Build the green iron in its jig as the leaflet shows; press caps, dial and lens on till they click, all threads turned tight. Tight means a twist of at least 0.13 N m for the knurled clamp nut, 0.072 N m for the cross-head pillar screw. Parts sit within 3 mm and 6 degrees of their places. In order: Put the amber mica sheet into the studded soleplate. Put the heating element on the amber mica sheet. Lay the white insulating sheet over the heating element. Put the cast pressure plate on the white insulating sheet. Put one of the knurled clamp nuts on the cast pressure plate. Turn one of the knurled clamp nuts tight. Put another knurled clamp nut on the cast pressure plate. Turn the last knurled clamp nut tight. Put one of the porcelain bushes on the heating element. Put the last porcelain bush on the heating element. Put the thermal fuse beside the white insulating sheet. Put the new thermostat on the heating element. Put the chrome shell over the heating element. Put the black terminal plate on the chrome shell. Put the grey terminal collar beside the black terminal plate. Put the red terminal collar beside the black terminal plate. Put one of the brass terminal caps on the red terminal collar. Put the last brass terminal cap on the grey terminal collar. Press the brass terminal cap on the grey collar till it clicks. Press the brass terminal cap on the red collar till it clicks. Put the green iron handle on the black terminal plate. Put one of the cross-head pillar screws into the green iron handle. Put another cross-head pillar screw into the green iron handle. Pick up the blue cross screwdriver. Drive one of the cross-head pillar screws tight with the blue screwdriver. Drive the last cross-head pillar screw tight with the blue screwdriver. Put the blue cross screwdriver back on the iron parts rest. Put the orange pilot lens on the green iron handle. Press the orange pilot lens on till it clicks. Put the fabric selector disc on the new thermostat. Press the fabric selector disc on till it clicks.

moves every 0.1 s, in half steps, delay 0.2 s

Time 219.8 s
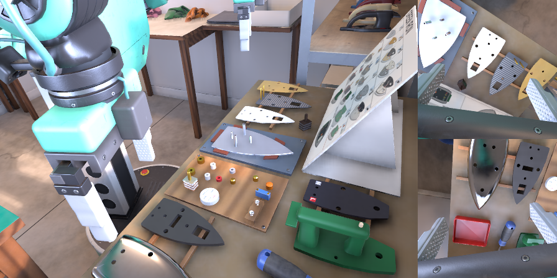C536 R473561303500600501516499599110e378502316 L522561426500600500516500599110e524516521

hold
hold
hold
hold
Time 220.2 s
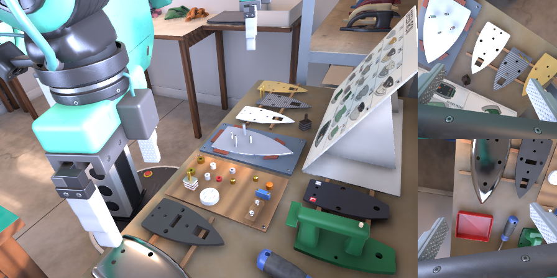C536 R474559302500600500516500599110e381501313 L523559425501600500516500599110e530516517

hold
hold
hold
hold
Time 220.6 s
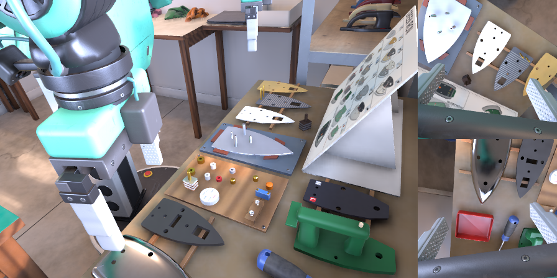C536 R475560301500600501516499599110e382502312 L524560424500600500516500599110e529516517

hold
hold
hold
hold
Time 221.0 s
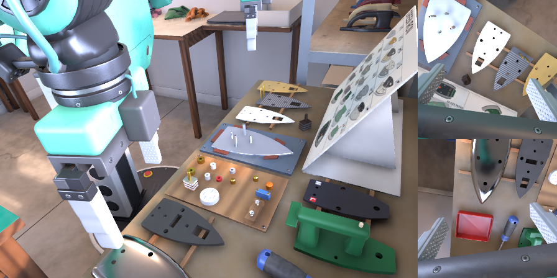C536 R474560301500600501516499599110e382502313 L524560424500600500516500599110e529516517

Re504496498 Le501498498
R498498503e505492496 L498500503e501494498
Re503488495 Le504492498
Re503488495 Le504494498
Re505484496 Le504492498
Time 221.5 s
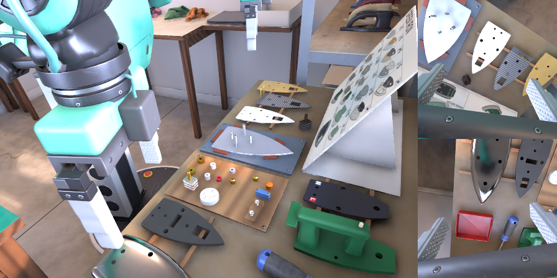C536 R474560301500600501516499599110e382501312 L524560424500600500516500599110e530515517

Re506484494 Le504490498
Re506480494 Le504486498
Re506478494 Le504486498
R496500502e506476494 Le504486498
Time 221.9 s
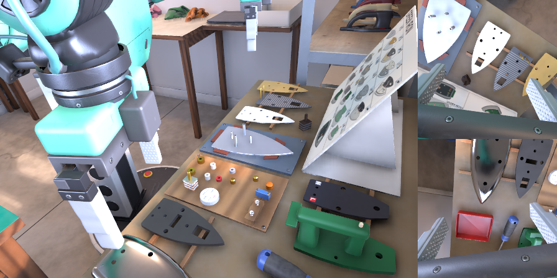C536 R475560301500600501517499599110e382497312 L524560424500600500516500599110e530513517

Re507474493 Le504484498
Re508474491 Le504482498
Re510472492 Le504482498
Re510472492 Le504482498
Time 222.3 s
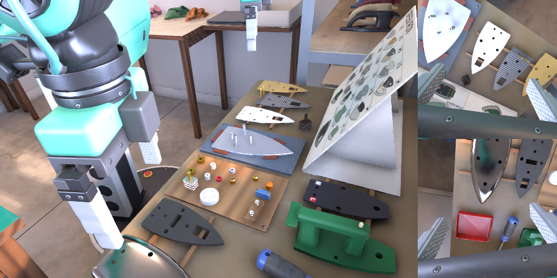C536 R474560301500600501517499599110e383491311 L524560424500600500516500599110e531509517

Re510472492 Le502482497
Re510474492 Le502482497
Re510478492 Le502484497
Re510478492 Le502484497
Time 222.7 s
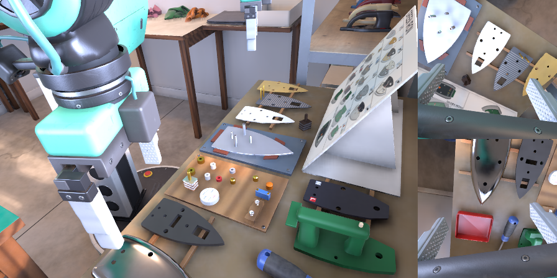C536 R474560301500600501517499599110e384484310 L524560424500600500516500599110e532505518

Re510478492 L497498501e502484497
R496498502e510480492 Le502484497
Re510480492 Le502484497
Re511480490 Le502484497
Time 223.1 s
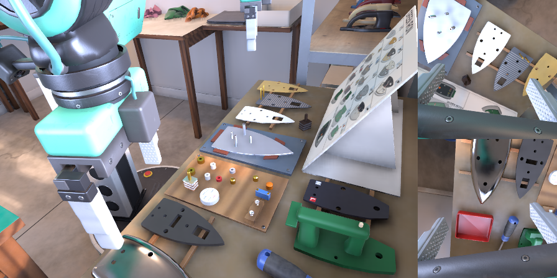C536 R475560301500600501517499599110e385479309 L524560424500600500516500599110e532501517

Re514478490 L498498503e500482496
Re514478490 Le500482496
Re513480491 Le500482496
Re513482491 Le500484496
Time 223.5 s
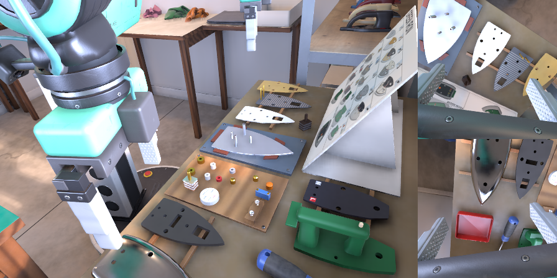C536 R474560301500600501517499599110e387473307 L524560424500600500516500599110e532497517

Re511484490 Le500484496
R498496503e513482491 Le499482494
Re513484491 Le499482494
Re513486491 L496498502e499482494
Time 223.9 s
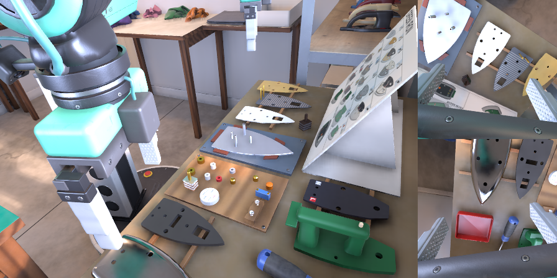C536 R475560301500600501517499599110e389468306 L524560424500600500516500599110e532494517

Re511486490 Le499482494
Re510490492 L498496503e498486496
Le499490494
R496496502e507496497 Le499492497
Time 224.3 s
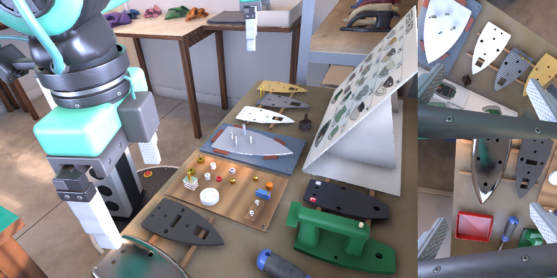C536 R475560301500600501517499599110e391463304 L524560424500600500516500599110e532490516

Re507496497 Le498494496
hold
Re505502496 Le499496494
hold
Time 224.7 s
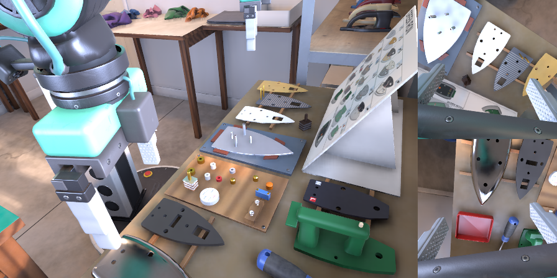C536 R474560301500600501517499599110e392461304 L524560424500600500516500599110e532487516

L499496502
hold
hold
L504510519500504500481
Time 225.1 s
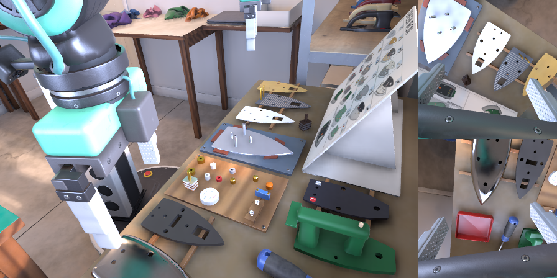C536 R474560301500600501517499599110e392461303 L524560424500600500516500599110e532487516

L510526540500506500500
L520546562500510500500
L525556577499514502500
L528562586499516502500
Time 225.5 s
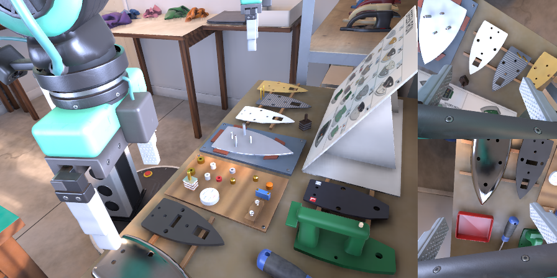C536 R474560301500600501517499599110e392460303 L525563428501600500519500598091e532488519

L527562585500516500500
L529564585500516500500
L529564585500516500500
L528564586500516500500
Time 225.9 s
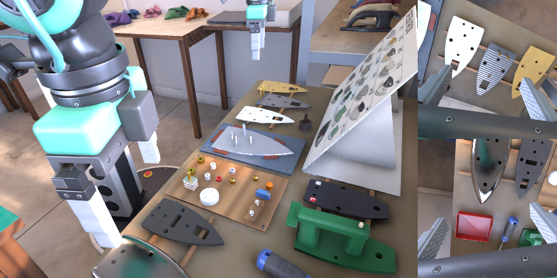C536 R474560301500600501517499599110e392460304 L531576445500600500529500596091e531493534

L527564585498516499500
L528564586500516500500
L528562579500516500500
L519564557
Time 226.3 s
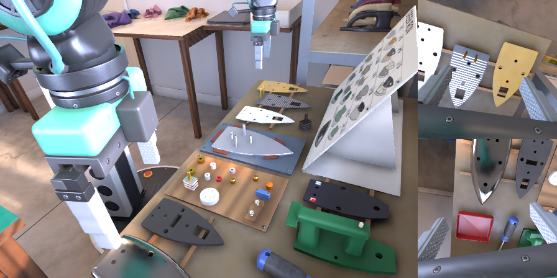C536 R474560301500600501517499599110e392460303 L537590462500600500540500591091e527498548

L508560529500504500500
L501538510501502498500e499514490
hold
hold
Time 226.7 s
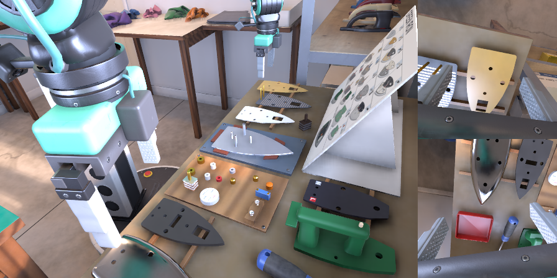C536 R474560301500600501517499599110e392460303 L542603474499600500547501588091e524504554

R498496503
hold
hold
hold
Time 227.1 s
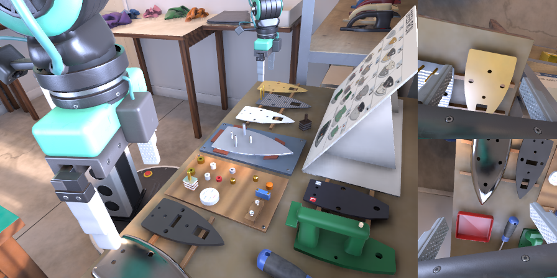C536 R474560301500600501517499599110e392460303 L542605474500600500548500588091e524504553

L498496503
hold
hold
hold
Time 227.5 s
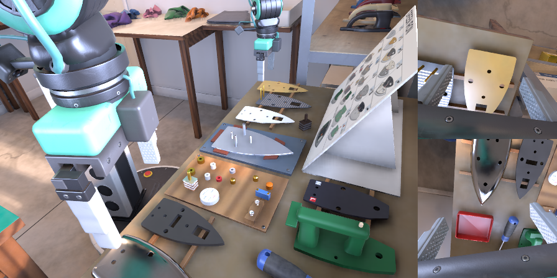C536 R474560301500600501517499599110e392460303 L542605475500600500548500588091e524504554

L505522503
L508546505498502499500
L507554504
L505544503498502499500
L501526503
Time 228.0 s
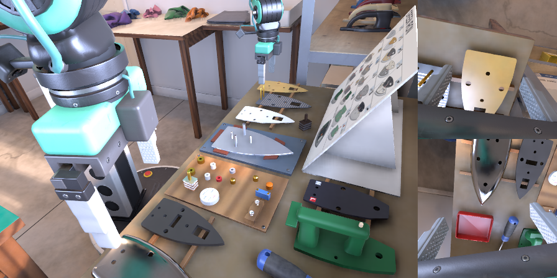C536 R474560301500600501517499599110e392460303 L543609475500600500548500588091e524506553

hold
L499498502
hold
L499498502500500500486
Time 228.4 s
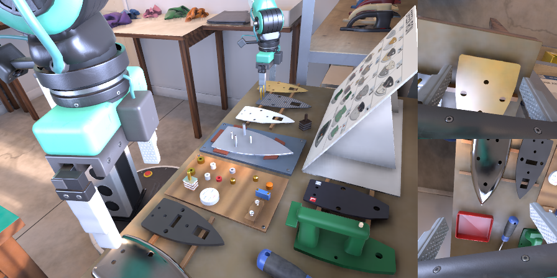C536 R474560301500600501517499599110e392460303 L544616475500600500549500587091e523510551

hold
hold
hold
hold
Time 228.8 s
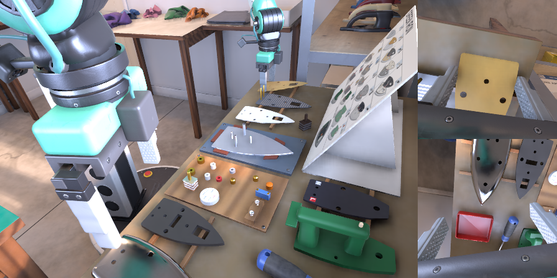C536 R474560301500600501517499599110e392460303 L544616475500600500549500587077e523510551

hold
L499498502500500500514
hold
hold
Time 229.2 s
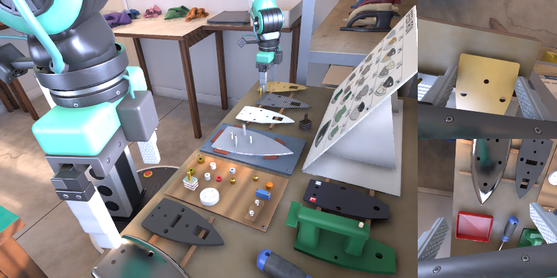C536 R474560301500600501517499599110e392460303 L544616475500600500549500587077e523510551

hold
L498490503
L498474503
L499458502
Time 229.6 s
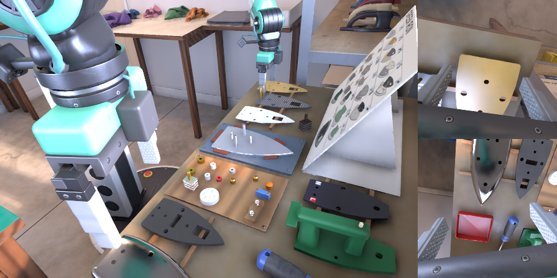C536 R474560301500600501517499599110e392460303 L544616475500600500549500587091e523510551

L499448502
L499458502
L499480502
L499494502
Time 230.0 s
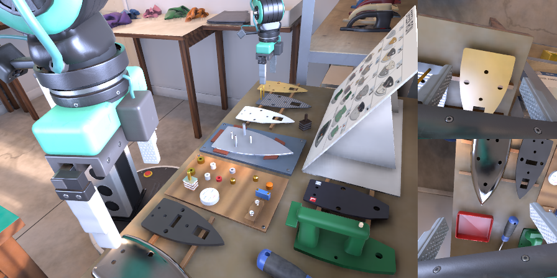C536 R474560301500600501517499599110e392460303 L544607475501600500549500587091e524505553

hold
hold
L499478502
L499464502
L499488502
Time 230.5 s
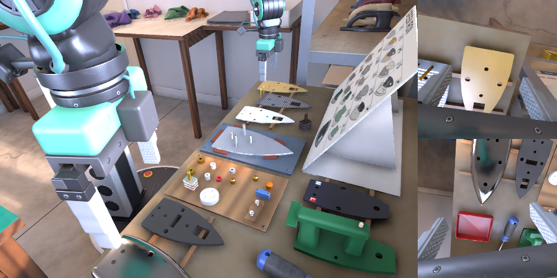C536 R474560301500600501517499599110e392460303 L544606475500600500549500587091e524504554

L497524501
L497528501
hold
L498500503500500500500
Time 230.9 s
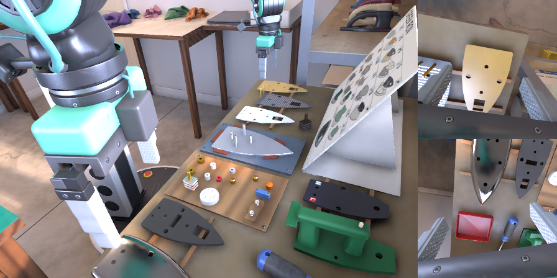C536 R474560301500600501517499599110e392460303 L544604475500600500549500587091e524503554

L498498503
L498502503
L499522502
L499542502
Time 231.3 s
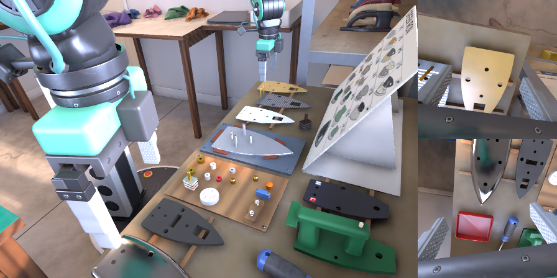C536 R474560301500600501517499599110e392460303 L544606475500600500549500587091e524504554

L500546500
L499540502
L499522502
hold
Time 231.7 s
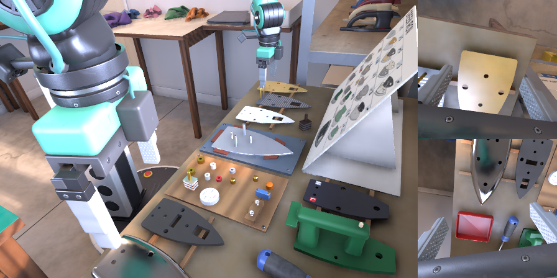C536 R474560301500600501517499599110e392460303 L544613475500600500549500587091e523509552

L499498502
hold
L499500502500500500486
hold
L499498502
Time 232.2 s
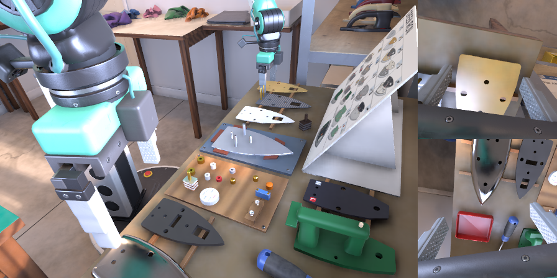C536 R474560301500600501517499599110e392460303 L544616475500600500549500587091e523510551

hold
hold
hold
L499468502
L497438501
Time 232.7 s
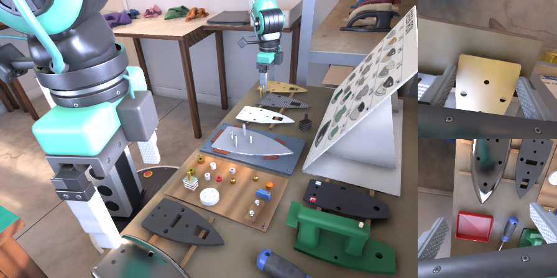C536 R474560301500600501517499599110e392460303 L544616475500600500549500587080e523510551

L491422485
L479428463
L465450435e519480455
L455478417
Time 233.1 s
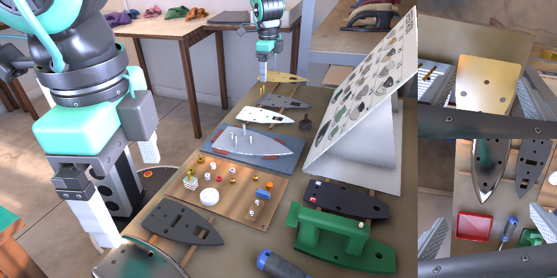C536 R474560301500600501517499599110e392460303 L543604473500600500549500587080e524505553

L453494409
L453498409
L452498408
L451496410498498499500
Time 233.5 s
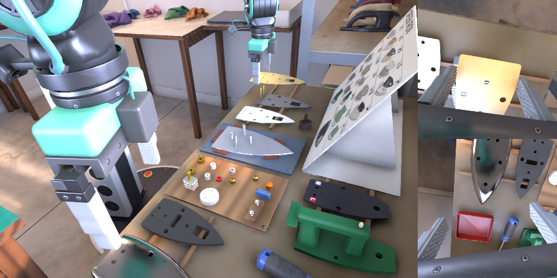C536 R474560301500600501517499599110e392461303 L534600455500600500549500587080e528504541

L452496408
L452496411
L452496408499500502500
L452496408
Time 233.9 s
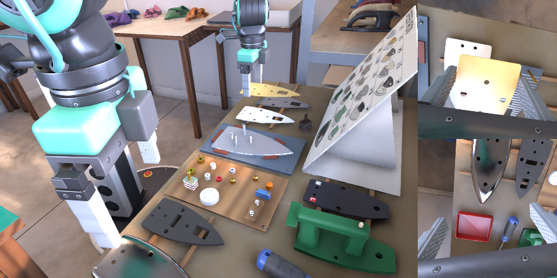C536 R474560301500600501517499599110e392460304 L524599435500600500548500588080e528508523

L452496408500498500500
L452496408
L452494408
L455498415
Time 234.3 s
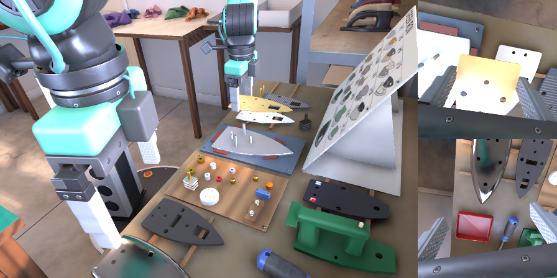C536 R474560301500600501517499599110e392460304 L515599415499600500547500588080e525511504

L466518441
L483536470
L495528492
L499508502
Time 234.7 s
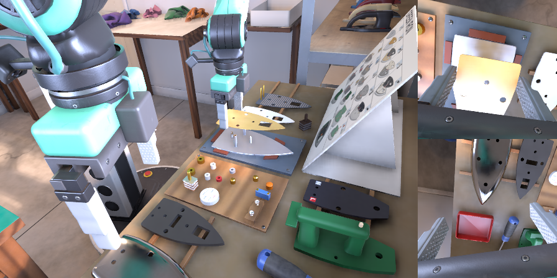C536 R474560301500600501517499599110e392460304 L507602400500600501547500588080e519514487

hold
hold
hold
L493504500
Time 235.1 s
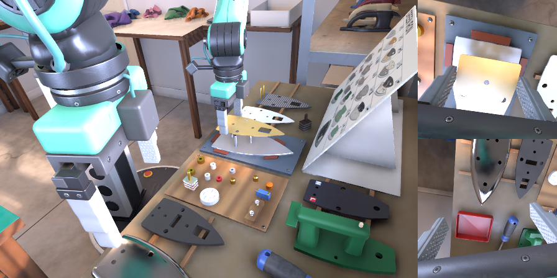C536 R475560301500600501517499599110e392460304 L507604399500600500547500588080e517516486

L487510501500502500500
L489508503
L496502502
hold
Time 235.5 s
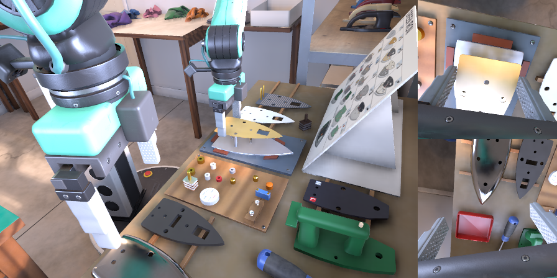C536 R474560301500600501517499599110e392460304 L505606399500600500548500588080e517517485

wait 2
L498502503
L496504502
L496504502
L499502502
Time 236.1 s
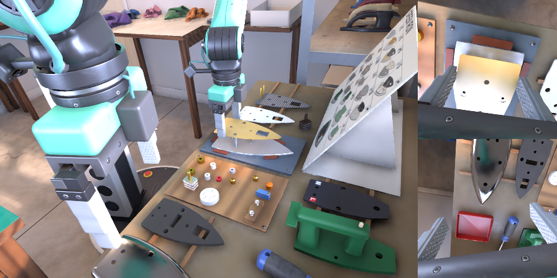C536 R474560301500600501517499599110e392460303 L505606399499600500548500588080e516517485

L499502502
hold
hold
hold
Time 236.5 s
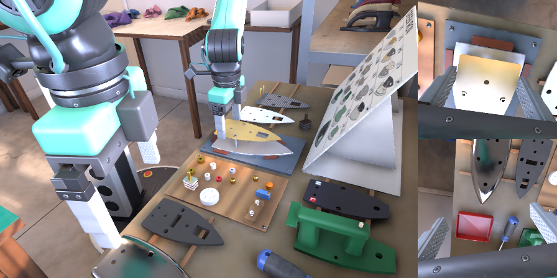C536 R474560301500600501517499599110e392460304 L505607399499600500548500588080e516518485

L499506502
L498516503
L498522503
L499522502
L499522502
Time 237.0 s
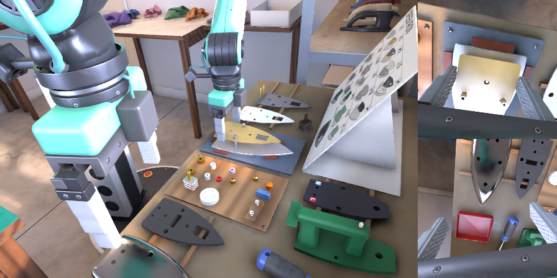C536 R474560301500600501517499599110e392460304 L505610399500600500548500588080e515519485

L498520503
L498512503
hold
L499500502
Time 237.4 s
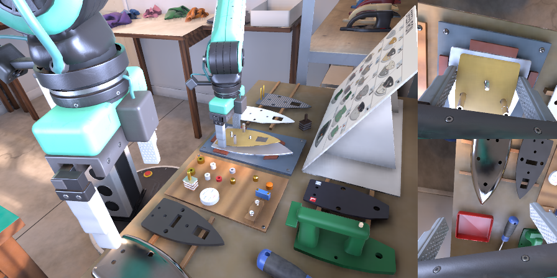C536 R474560301500600501517499599110e392460304 L505614399499600500548500588080e514521484

hold
L499500502500500500511
L499498502
hold
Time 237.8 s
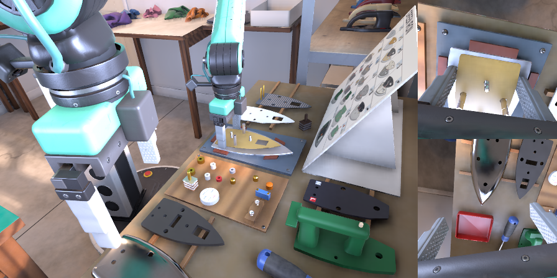C536 R474560301500600501517499599110e392460304 L505615399500600500548500588083e513522484

hold
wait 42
L499494502
L499470502
L501442506
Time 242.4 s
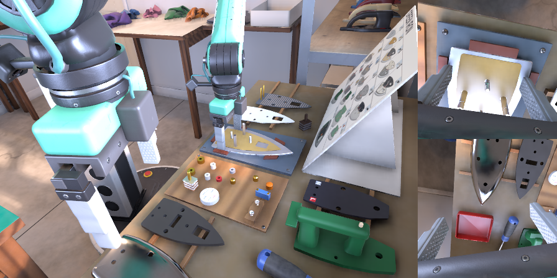C536 R474560301500600501517499599110e392460303 L505615399499600500548500588091e513522484

L514432523
L526438545
L539462565
L550484581500502500500
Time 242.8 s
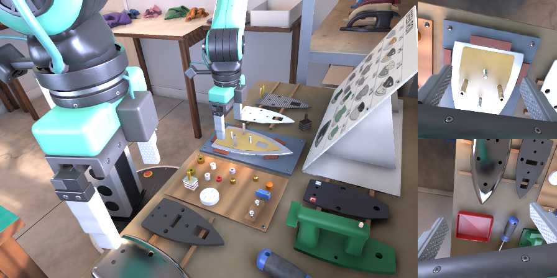C536 R474560301500600501517499599110e392460304 L506605400500600500548500588091e517516487

L554496586
L554498586
L553498585
L553498585500502500500
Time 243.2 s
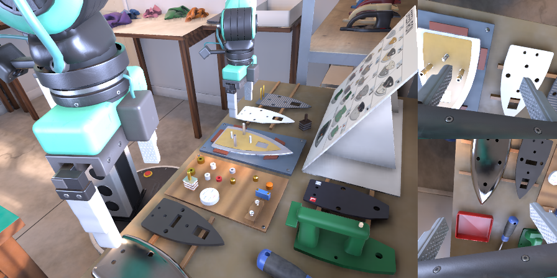C536 R475560301500600501517499599110e392460304 L516601416500600500549500587091e525511502

L553498588
L554498586
L553496585
L550500581501502498500
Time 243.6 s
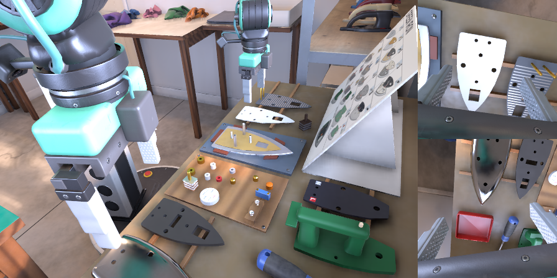C536 R474560301500600501517499599110e392460304 L528600434499600500550501587091e528508519

L534522555
L515540526500500500500
L500530507
L499510502
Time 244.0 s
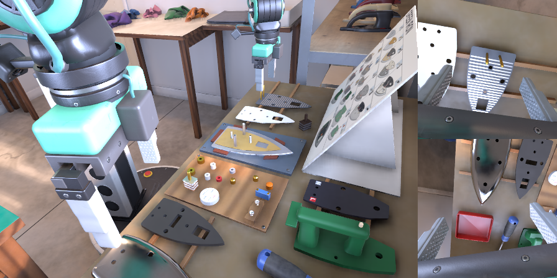C536 R474560301500600501517499599110e392460304 L538602449500600500551500586091e528506532

hold
hold
L502520501500502500500
L504542500
